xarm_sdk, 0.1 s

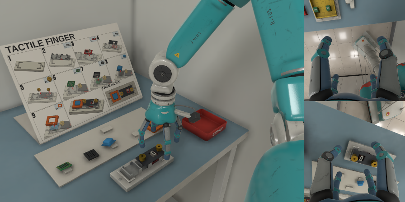R 249 -543 71, 0 0 -100, 91 41 0, 82, tips 0 -48 128, 59 0 127, 0 47 128, -59 0 127. L 416 -50 260, 0 0 -100, 0 -100 0, 126, tips 0 73 123, 73 0 123, 0 -73 123, -73 0 123. Camera 208 36 536, 10 -85 -51, -99 -14 4
right.set_servo_cartesian([248.7, -542.7, 70.5, 179.9, 0.2, 114.3])
right.set_gripper_position(555)
right.move_thumb(0.0, -48.4, 128.1)
right.move_index(59.3, 0.0, 127.0)
right.move_middle(0.0, 47.3, 128.5)
right.move_ring(-59.1, 0.0, 127.1)
left.set_servo_cartesian([415.7, -49.5, 260.3, -179.9, 0.1, 0.0])
left.set_gripper_position(850)
left.move_thumb(0.0, 72.7, 123.1)
left.move_index(72.8, 0.0, 123.1)
left.move_middle(0.0, -72.8, 123.1)
left.move_ring(-72.8, 0.0, 123.1)

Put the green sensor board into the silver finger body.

right.set_servo_cartesian([248.3, -541.8, 71.3, 179.9, 0.2, 114.3])
right.set_gripper_position(850)
right.move_thumb(0.0, -72.8, 122.8)
right.move_index(94.0, 0.0, 110.3)
right.move_middle(0.0, 72.3, 123.4)
right.move_ring(-94.7, 0.0, 110.3)
left.set_servo_cartesian([415.6, -49.5, 260.3, -180.0, 0.2, 0.0])
